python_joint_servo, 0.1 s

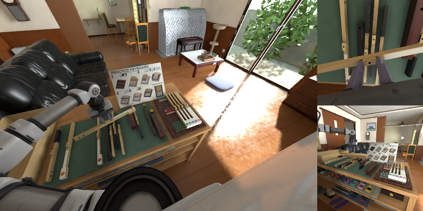R joints -69 98 91 109 83 86 -57, 698 118 152, 0 1 -100, 30 -95 -1, 28. Torso joints 626. Base. Camera 245 -29 658, 65 -25 -72, -37 -93 0
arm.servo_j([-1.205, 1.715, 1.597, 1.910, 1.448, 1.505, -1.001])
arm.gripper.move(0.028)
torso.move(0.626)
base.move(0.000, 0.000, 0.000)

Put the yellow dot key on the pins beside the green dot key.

arm.servo_j([-1.091, 1.708, 1.588, 1.943, 1.445, 1.507, -0.845])
arm.gripper.move(0.000)
